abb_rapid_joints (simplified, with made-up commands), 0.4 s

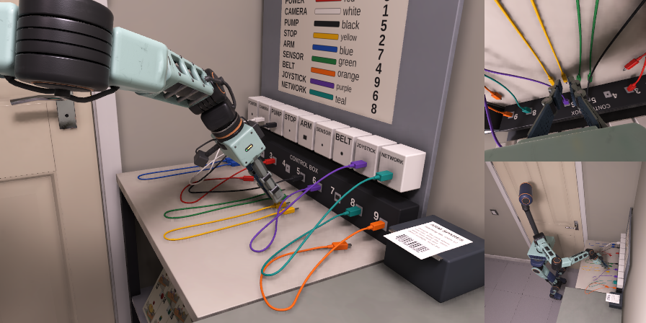R joints 51 88 73 101 -123 53 63, 685 -20 44, 57 2 -82, -3 100 0, 18. Torso joints 395. Base. Camera 249 -744 405, 42 84 -33, 90 -44 1
MoveAbsJ [50.9,87.6,73.4,100.9,-123.0,53.0,63.3], v10, fine, tool0;
g_MoveTo 18.0;
Set_torso [394.5];
Set_base [0.0,0.0,0.0];

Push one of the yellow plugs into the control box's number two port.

MoveAbsJ [49.6,89.1,71.9,98.5,-124.4,51.5,63.3], v50, fine, tool0;
